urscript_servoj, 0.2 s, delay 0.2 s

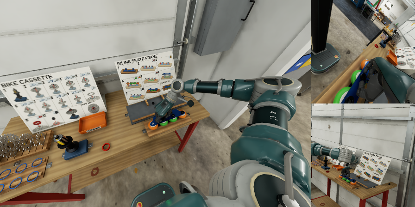R joints 89 68 -108 104 123 -60 -81, 425 -207 49, 0 0 -100, -22 98 0, 14, tips 17 26 106, 17 68 108, 6 43 74, -10 40 66, -21 39 59. Torso joints 705. Base. Head -23 48. Camera 126 -36 575, 62 -26 -74, -39 -92 0
servoj([1.5518, 1.1783, -1.8799, 1.8221, 2.1462, -1.0546, -1.4087])
rq_move(218)
set_thumb([0.017, 0.026, 0.106])
set_index([0.017, 0.068, 0.108])
set_middle([0.006, 0.043, 0.074])
set_ring([-0.010, 0.040, 0.066])
set_little([-0.021, 0.039, 0.059])
set_torso([0.705])
set_base([0.000, 0.000, 0.0000])
set_head([-0.3956, 0.8350])

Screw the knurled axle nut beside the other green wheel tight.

servoj([1.5515, 0.9120, -1.8775, 1.6418, 2.1212, -1.5341, -2.0650])
set_thumb([0.017, 0.027, 0.106])
set_index([0.017, 0.067, 0.108])
set_ring([-0.010, 0.040, 0.065])
set_torso([0.707])
set_head([-0.3935, 0.8347])
